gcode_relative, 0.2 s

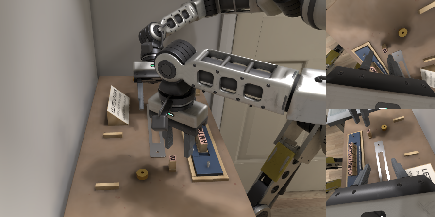R 439 -272 71, 28 64 -71, 92 -40 0, 60. L 475 -88 74, -12 -6 -99, 43 -90 0, 40. Base. Camera 751 329 468, -42 -75 -51, -88 48 2

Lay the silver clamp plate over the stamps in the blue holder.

T2 G91 G1 X-0.6 Y-0.7 Z-1.4 A4.4 B-10.3 C-12.5 S40.4
